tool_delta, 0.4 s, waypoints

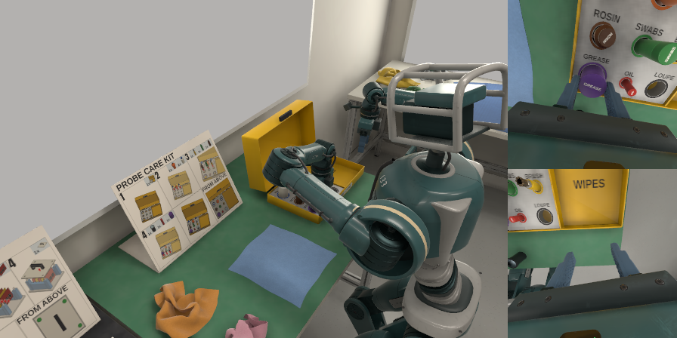R 409 769 1309, -1 100 2, 42 -1 91, 61. L 223 887 1122, 0 100 1, 59 0 80, 42. Base. Camera 1753, 0 56 83, 100 0 0

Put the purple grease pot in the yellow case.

R500500500 L500500509500500500497
